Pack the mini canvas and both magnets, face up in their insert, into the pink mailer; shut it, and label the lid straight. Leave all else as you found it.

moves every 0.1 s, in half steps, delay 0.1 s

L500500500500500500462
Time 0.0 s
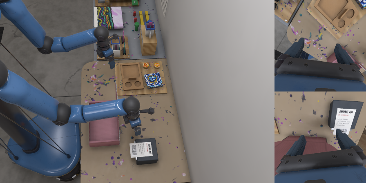C559 R517799378511599503534499406094e432759372 L477798475510599499560493420094e396766476

R503494502499494497500 L500500500498494499500
R506486506497482494500 L500498500497484498500
R514470512491462488500 L502498501495462497500
R523450520484438479500 L503498499490438494500
R531436527478420474500 L503498499485422494500
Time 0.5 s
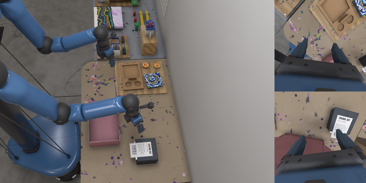C559 R520793381520598501559489420094e432759374 L478797475514599497580487441060e395767476

R532430529472412473500 L503498499483416493500
R526424531466410471500 L504496500482412492500
R522424531464412470500 L504496500478412494500
R515426531458412472500 L504496500475412495500
R510424531453414473500 L504494500475412495500
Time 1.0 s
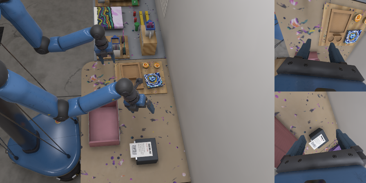C559 R527772389547588498588453500094e431760378 L479797475523597493595479523056e391768477

R501426531449416473500 L503494499474412497500
R493430528447418472500 L503494499471412498500
R483436525443422475500 L503494499470414497500
R476440523439424474500 L503492499468414496500
R469446522433426476500 L503492499466416499500
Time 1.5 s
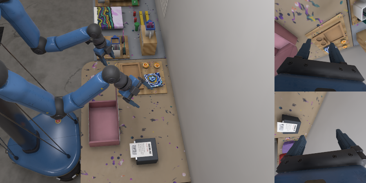C559 R523752397570571500536464586094e425762380 L480795475534593490537497593056e386769477

R462452518430430477500 L503492499463416500500
R455464514429434478500 L503492499463416500500
R449474513426434481500 L502492501463416500500
R445484508422436483500 L502492501461418501500
R442496504420440487500 L501492498458420501500
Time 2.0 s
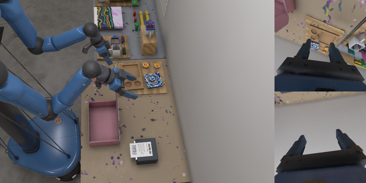C559 R510744401581559503474532591094e412767379 L481793475543589487460532586056e382769477

R442510501418442490500 L501490498456420500500
R443522500416442494500 L500490500455420502500
R442532497416442498500 L502490501454420504500
R444542494417442501500 L502490501452422503500
R445552492417442504500 L500490500451424502500
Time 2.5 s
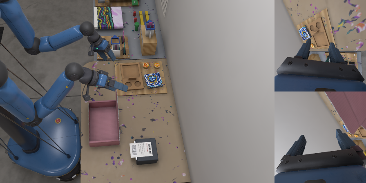C559 R494753400581559502442580516094e394770373 L481790475552584484417554515056e378770477

R447558493418444507500 L500490500450424504500
R449564492417442508500 L500488500449424505500
R452568491418440511500 L498490499447426504500
R454570488419440514500 L498490499444428505500
R456570489420440515500 L499488502444428505500
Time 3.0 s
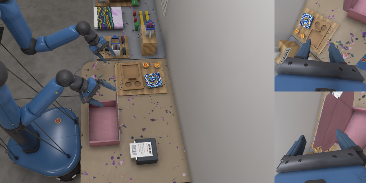C559 R480771398574567497452549427094e378769363 L481787475559578482434535434056e373770476

R460568489425440515500 L499488502446430506500
R464564491430444513500 L500490500449436505500
R473548491446456511500 L500492500459450504500
R484530496466472508500 L497494501471468502500
R492516498484486505500 L500496500486484501500
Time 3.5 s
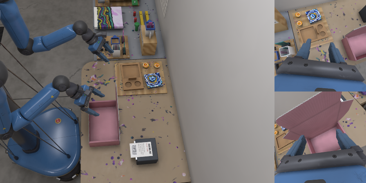C559 R473784396569572491485502401094e371767357 L481785475564574482471502404056e369770476

R498506499495494502500 L502500501496494500500
R500500500 L500500500
hold
hold
hold
B501501499
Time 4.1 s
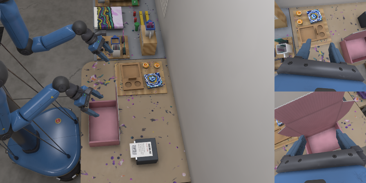C559 R472785396569572491487500401094e370767356 L481785475565574482473500404056e369770476

B504509491
B511521477
B519534463
B525543454
B527548450
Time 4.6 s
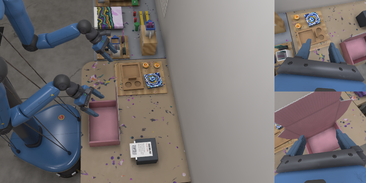C559 R474784399568572483475500403094e368767370 L493784477562574475462501408056e380770489

L507504508499500502500 B526546451
B523540456
B517530467
B510517480
hold
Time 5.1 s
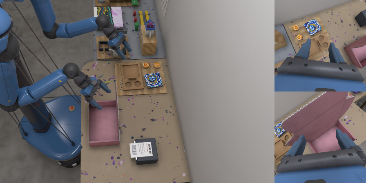C559 R479785405564572474463499407094e370767391 L507785480558574467450500413056e398770507

hold
hold
hold
hold
hold
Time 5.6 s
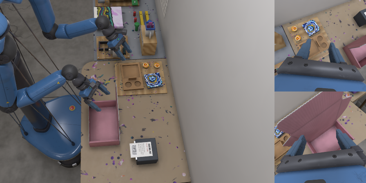C559 R477785402565572474463500407094e369767390 L506785478558574467450500413056e398770506

hold
hold
hold
hold
R500506500e500508500 L500506500e500508500
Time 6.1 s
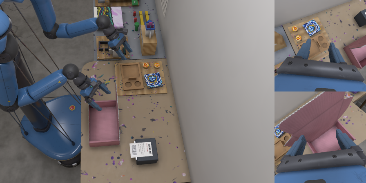C559 R478785403565572474463500407094e369767390 L506785478558574467450500413056e398770506

R501520503e500522500 L501522503e500522500
R502536501e500536500 L501538503e500536500
R500548500e498540499 L500548500e497542501
R500550500e497540498 L501550498e497542501
R498544499e498540499 L499542497e498540499
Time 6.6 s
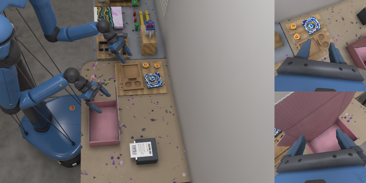C559 R478796403565572474463500407094e369776390 L506797478558574467450500413056e398779506

R498542499e498540499 L498538499e500540500
R500538500e500540500 L499538502e500540500
R500530500e503540502 L502530501e503540499
R500514500e503530502 L500514500e505528498
L500502500
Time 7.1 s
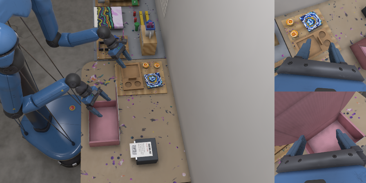C559 R478804403565572474463500407094e369787390 L506804478558574467450500413056e398790506

hold
hold
hold
L508506507500498500500
L522514515501496503500
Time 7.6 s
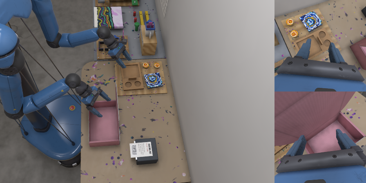C559 R478804403565572474463500407094e369787390 L507805479558574467451500413056e399790506

L543526529502492505500
L561536542503488506500
L575542550505486507500
L580546554504484509500
L578548553504484509500
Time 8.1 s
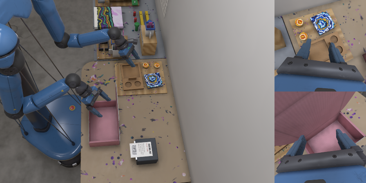C559 R478804403565572474463500407094e369787390 L527816492556580477462499407056e414788506

L573546550503484506500
L555544540502488504500
R500500500 L538542526502494504500
L522532515
L509518508
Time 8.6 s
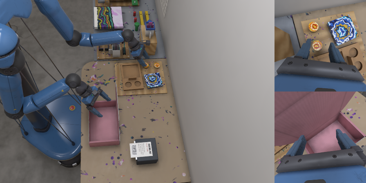C559 R478804403565572474463500407094e369787390 L538827499554582482469500405056e427785507

L501508503
hold
L498500499500498500500
hold
hold
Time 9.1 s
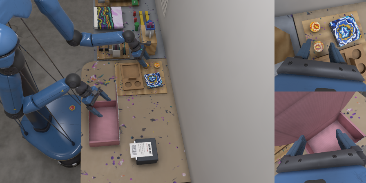C559 R478804403565572474463500407094e369787390 L539828500555582483470500405056e427785507

L500504500
L502510501
L502518501500502500500
L502524501
L502526501
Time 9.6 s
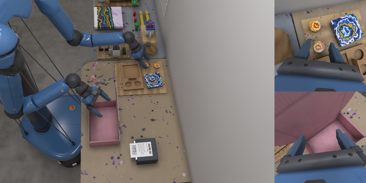C559 R478804403565572474463500407094e369787390 L539832500554582482469500405056e427785507

L502522501
L500516500
L500510500
hold
hold
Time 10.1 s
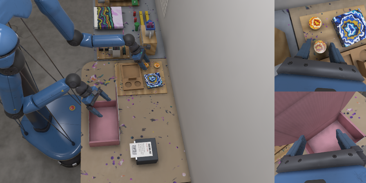C559 R478804403565572474463500407094e369787390 L539836500554582482469500405056e427785508

L500498500500500500478
hold
hold
hold
hold
hold
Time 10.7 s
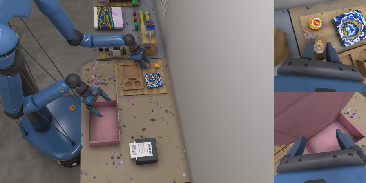C559 R478804403565572474463500407094e369787390 L539836500554582482469500405038e427785508

hold
L498500499500500500494
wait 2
L500500500
L500498500
L500490500
L499476497
L494458485
L490444469500502500500
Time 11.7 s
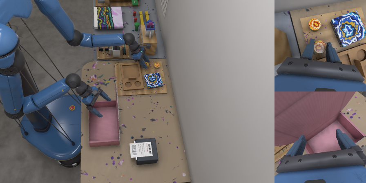C559 R478804403565572474463500407094e369787390 L539830498554582482469500405038e427785507

L480450445500508500500
L472464420500518500500
L469478409500532500500
L467492408500544500500
L468502411498548499500
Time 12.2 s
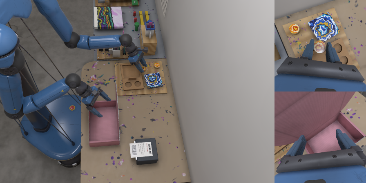C559 R478804403565572474463500407094e369787390 L531822477549582471448501415038e424786503

L470510419498544499500
L475522438499532502500
L482530458499518502500
L493526480
L498518492
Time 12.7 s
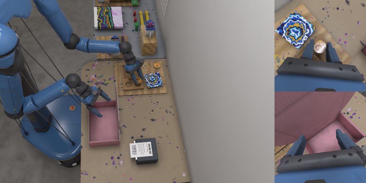C559 R478804403565572474463500407094e369787390 L525828462540582459428500430038e424786502

L500508500500500500500
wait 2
L500500500
hold
L498502499
L497506501
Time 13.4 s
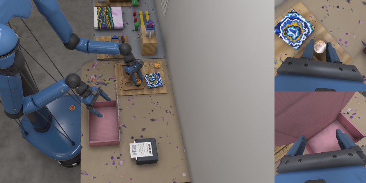C559 R478804403565572474463500407094e369787390 L525829462540582459428500431038e424786501

L499512502
L499516502
L500518500
L500516500
L500510500
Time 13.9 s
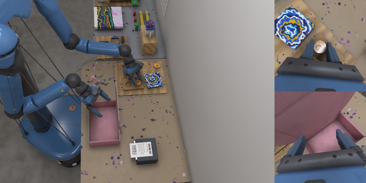C559 R478804403565572474463500407094e369787390 L525833462540582459428500431038e423786502

L500506500500500500510
L500502500500500500508
hold
hold
hold
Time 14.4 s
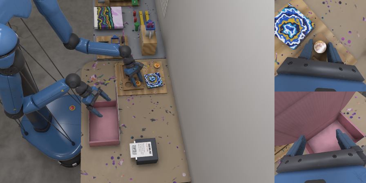C559 R478804403565572474463500407094e369787390 L525834462540582459428500431046e423786502

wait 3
L500492500
L501480503
L511462513
L524452527500498500510
L543460550500492500500
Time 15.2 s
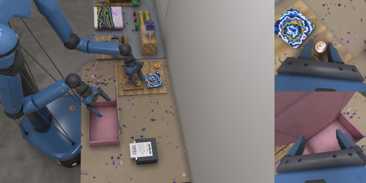C559 R478804403565572474463500407094e369787390 L527828465540582459428500430046e426785502

L561472571502486501500
L570486583502472504500
L574494588503460506500
L574498588505456507500
L569502585505456507500
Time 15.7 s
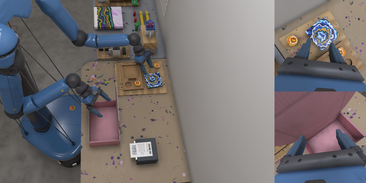C559 R478804403565572474463500407094e369787390 L545823485546584471448499415056e440779505

L556512571504466505500
L543518554503476502500
L525518533502486501500
L513514514
L504508505
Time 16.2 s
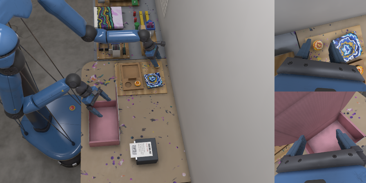C559 R478804403565572474463500407094e369787390 L558827501548586484469500405056e450773508

hold
hold
hold
L500504500
L500510500
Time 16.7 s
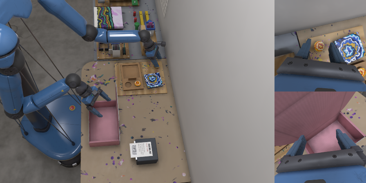C559 R478804403565572474463500407094e369787390 L558828501548586485469500405056e450773508

L500518500
L500526500
L500528500
L500526500
L500518500
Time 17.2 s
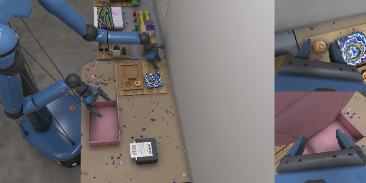C559 R478804403565572474463500407094e369787390 L558835501548586485469500405056e450773508

L500508500
L500502500
hold
hold
L500500500500500500478
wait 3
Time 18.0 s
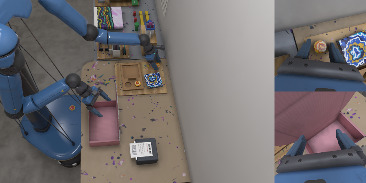C559 R478804403565572474463500407094e369787390 L558836501548586485469500405056e451773508

hold
hold
hold
hold
L498488499500500500494
L497476498
